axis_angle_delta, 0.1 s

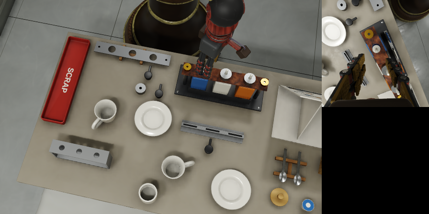R 462 416 208, 0 0 -100, -100 3 0, 48. Camera 964 582 1221, -29 -19 -94, -57 82 0

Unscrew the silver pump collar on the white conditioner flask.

position: -2.4 3.5 0.0; rotation: 0.05 0.00 -1.00 13.5
